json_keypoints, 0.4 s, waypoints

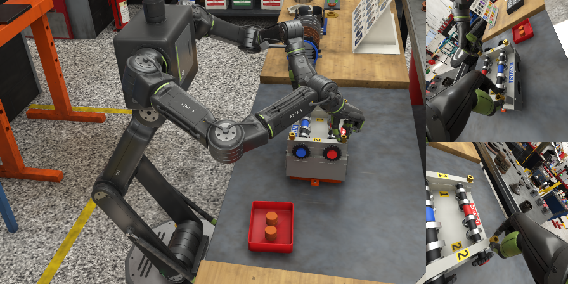R 598 -108 170, -1 -1 -100, 76 65 -1, 5, tips 16 33 124, 16 61 125, 7 45 63, -10 43 56, -22 42 51. L 448 109 169, 0 0 -100, -49 87 0, 3, tips 16 -35 124, 16 -61 125, 6 -45 63, -10 -43 56, -22 -42 51. Base. Camera 559 -1371 1026, -23 79 -57, 97 22 -7
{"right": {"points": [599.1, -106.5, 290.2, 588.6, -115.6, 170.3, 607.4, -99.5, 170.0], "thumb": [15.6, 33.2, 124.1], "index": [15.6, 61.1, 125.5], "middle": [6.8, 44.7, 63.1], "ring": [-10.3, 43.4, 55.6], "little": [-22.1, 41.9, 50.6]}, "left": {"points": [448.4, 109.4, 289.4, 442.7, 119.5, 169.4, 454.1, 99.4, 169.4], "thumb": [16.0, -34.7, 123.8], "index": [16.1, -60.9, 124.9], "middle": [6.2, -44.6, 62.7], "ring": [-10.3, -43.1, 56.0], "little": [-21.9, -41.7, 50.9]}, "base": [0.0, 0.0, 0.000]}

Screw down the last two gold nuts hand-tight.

{"right": {"points": [599.4, -106.2, 290.2, 588.1, -106.4, 170.3, 607.9, -108.6, 170.1], "thumb": [17.9, 44.4, 120.7], "index": [18.3, 46.1, 120.3], "middle": [6.8, 44.6, 65.1], "ring": [-10.3, 42.4, 57.6], "little": [-21.1, 40.9, 52.6]}, "left": {"points": [450.5, 109.8, 289.4, 453.2, 119.5, 169.4, 447.4, 100.3, 169.4], "thumb": [16.2, -50.7, 118.7], "index": [18.6, -43.8, 118.9], "middle": [6.1, -44.6, 62.7], "ring": [-10.4, -43.4, 55.8], "little": [-21.5, -41.7, 51.0]}, "base": [0.0, 0.3, 0.000]}
